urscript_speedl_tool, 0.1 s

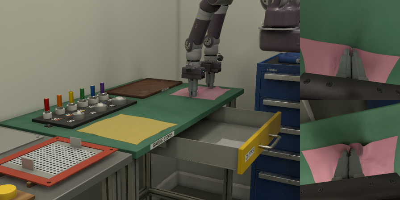R 294 408 1979, 0 100 0, 86 0 -50, 6. L 192 408 1805, 0 100 0, -87 0 50, 6. Base. Camera 1262, 0 23 97, 100 1 0

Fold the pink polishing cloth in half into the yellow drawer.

speedl(in_tool([0.001, 0.000, 0.010, 0.00, 0.00, 0.00]), a=5) # right
rq_move(246) # right
speedl(in_tool([0.000, 0.000, 0.000, 0.00, 0.00, 0.00]), a=5) # left
rq_move(235) # left
set_base([0.000, 0.000, 0.00])
